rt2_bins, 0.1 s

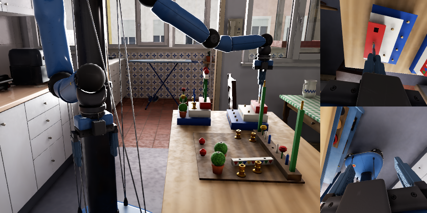R 480 -215 166, 0 0 -100, 0 -100 0, 94. L 286 809 241, 0 0 -100, -67 -75 0, 5. Base. Camera 1123 -431 495, -80 54 -27, 56 83 0

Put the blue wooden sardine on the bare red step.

0 128 128 128 128 128 128 0 128 128 128 128 128 128 255 128 128 128
